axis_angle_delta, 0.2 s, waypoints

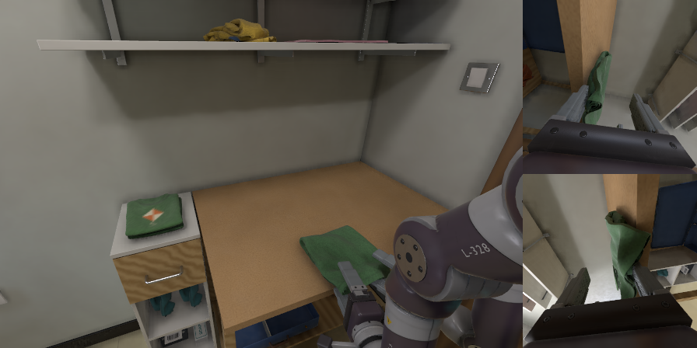R 463 -31 827, 97 23 -6, -5 -2 -100, 75. L 461 75 829, 96 -27 -5, 5 -1 100, 75. Base. Camera 156 399 1322, 83 -31 -46, -35 -94 0

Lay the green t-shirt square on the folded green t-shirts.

right position: 0.0 0.0 0.4; rotation: 0.28 -0.96 -0.09 0.1
left position: 0.0 0.0 0.3; rotation: -0.41 -0.91 -0.01 0.1
